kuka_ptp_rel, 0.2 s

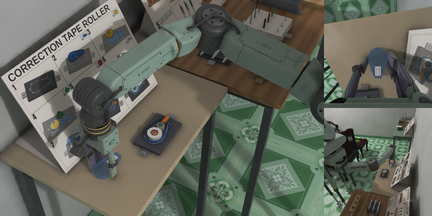R joints -4 105 -96 81 -74 86 -6, 640 417 805, 0 0 -100, 100 0 0, 49. Torso joints 553. Camera 61 898 1755, 44 -55 -71, -78 -62 -1

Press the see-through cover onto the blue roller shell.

PTP_REL {A1 1.52, A2 1.93, A3 1.93, A4 0.91, A5 1.61, A6 1.87, A7 -1.17}
GRIP(40.4)
